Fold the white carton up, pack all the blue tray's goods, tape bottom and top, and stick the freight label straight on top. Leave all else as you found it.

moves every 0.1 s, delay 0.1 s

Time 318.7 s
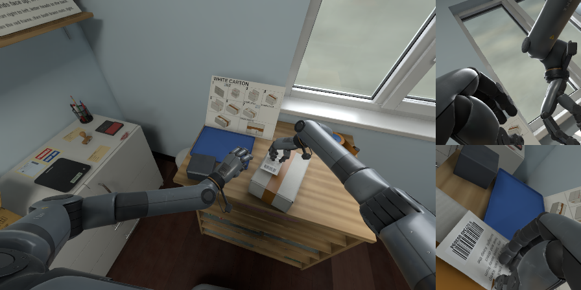C548 R569667377504600497417506555014t517532623i525563625m506561624r486562621e588591284 L528641357560550563466587464024t517474624i525433625m506433624r486433621e413603288

hold
Ri500502500
Ri500501500
L502501502
L502502503
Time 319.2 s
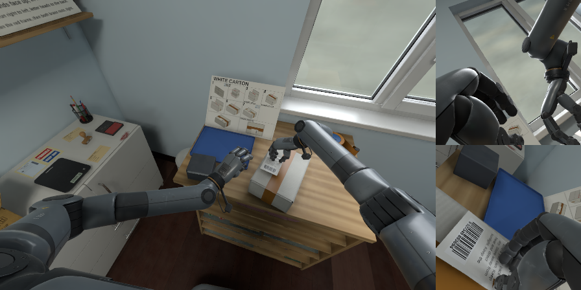C548 R569667377504600497417506555014t517532623i525563625m506561624r486562621e588591284 L528641357560550563466587464024t517474624i525433625m506433624r486433621e414603288

hold
Ri500500501 L501501502
hold
hold
R502507498
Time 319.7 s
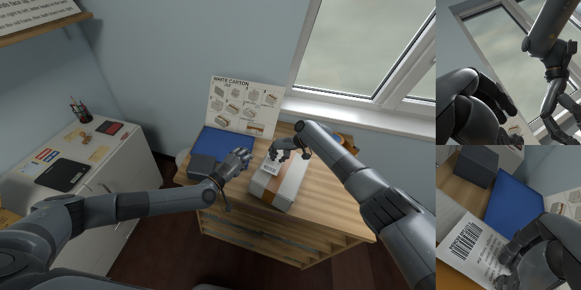C548 R569667377504600497417505555014t517532623i525562625m506561624r486562621e588591284 L528641357560550563466587464024t517474624i525433625m506433624r486433621e414603288

R500507497
R498506495i500500499
R496506491499499499500
R494505489
R494505487i500503501
